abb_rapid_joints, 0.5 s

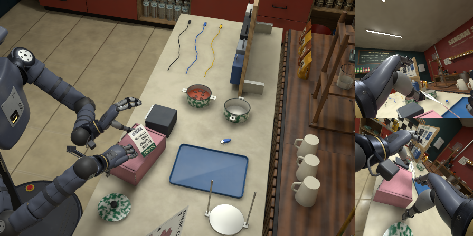R joints 53 47 -33 100 92 -68 -16, 562 -162 159, 9 35 -93, 55 77 33, 96, tips 15 -13 123, 21 106 124, 4 106 126, -13 107 122, -28 104 102. L joints 50 -1 -65 95 -66 -99 80, 600 7 231, 91 31 -29, -16 -39 -91, 96, tips 16 8 123, 21 -106 124, 4 -106 126, -12 -106 122, -28 -105 102. Torso joints 632. Base. Camera 834 -1073 1280, -5 72 -69, 100 9 3
T_ROB_R: MoveAbsJ [53.3,47.0,-33.3,100.3,92.0,-67.7,-16.4], vmax, fine, tool0;
T_ROB_R: g_MoveTo 96.0;
T_ROB_R: Set_thumb [14.6,-12.8,122.8];
T_ROB_R: Set_index [20.9,105.6,124.2];
T_ROB_R: Set_middle [3.9,105.8,125.7];
T_ROB_R: Set_ring [-12.7,106.8,121.6];
T_ROB_R: Set_little [-28.1,104.2,102.3];
T_ROB_L: MoveAbsJ [50.0,-1.3,-64.7,95.3,-66.1,-99.0,80.2], vmax, fine, tool0;
T_ROB_L: g_MoveTo 96.0;
T_ROB_L: Set_thumb [16.1,8.3,122.5];
T_ROB_L: Set_index [21.0,-105.7,123.9];
T_ROB_L: Set_middle [4.2,-105.9,125.7];
T_ROB_L: Set_ring [-12.4,-106.4,121.6];
T_ROB_L: Set_little [-27.8,-104.8,101.8];
Set_torso [632.2];
Set_base [0.0,0.0,0.0];

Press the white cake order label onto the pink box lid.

T_ROB_R: MoveAbsJ [53.4,47.0,-33.3,100.4,92.0,-67.7,-16.3], vmax, fine, tool0;
T_ROB_R: Set_thumb [14.7,-12.8,122.8];
T_ROB_R: Set_index [20.9,105.6,124.4];
T_ROB_R: Set_middle [4.0,106.0,125.6];
T_ROB_R: Set_ring [-12.7,106.9,121.9];
T_ROB_R: Set_little [-28.0,104.1,102.5];
T_ROB_L: MoveAbsJ [51.4,-1.7,-67.4,94.0,-66.5,-102.2,80.6], vmax, fine, tool0;
T_ROB_L: Set_thumb [16.2,8.4,122.5];
T_ROB_L: Set_index [20.9,-106.1,124.7];
T_ROB_L: Set_middle [4.3,-105.3,124.9];
T_ROB_L: Set_ring [-12.4,-106.6,121.5];
Set_base [0.1,0.0,0.0];
